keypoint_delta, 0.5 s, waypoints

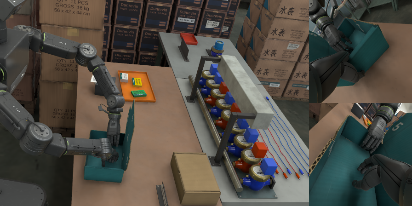R -16 1197 1238, 0 100 1, 35 -1 94, 29, tips 14 19 105, 18 61 105, 3 60 105, -10 61 103, -23 63 92. L -11 1190 1392, 11 99 11, 2 -11 99, 6, tips 14 -40 100, 17 -58 104, 4 -58 104, -11 -57 102, -24 -89 85. Base. Camera 2053, 10 55 83, 98 -18 0

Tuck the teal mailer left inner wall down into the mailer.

R489429511503501521499500485t500514497i499491499m500494500r500495500l500495500 L501503497500500495500499507t502479487i500514496m500505498r500504499 B500500500
